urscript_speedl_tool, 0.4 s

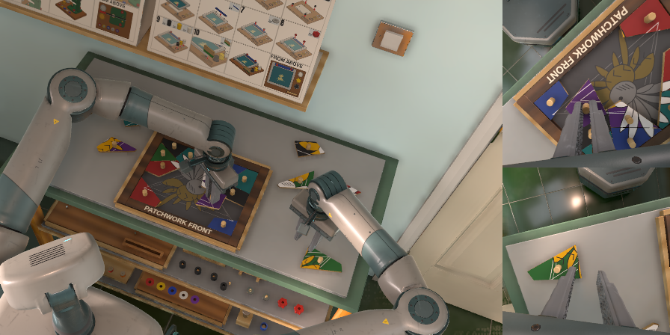R 281 1372 686, -2 100 0, -75 -1 67, 36. L 33 1368 806, -1 100 0, -60 0 80, 12. Base. Camera 1451, 8 83 55, 100 -10 0

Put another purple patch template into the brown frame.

speedl(in_tool([-0.007, -0.082, 0.035, 0.00, -0.02, -0.37]), a=5) # right
rq_move(184) # right
speedl(in_tool([-0.047, -0.062, 0.016, 0.01, 0.01, -0.08]), a=5) # left
rq_move(255) # left
set_base([0.000, 0.000, 0.000])
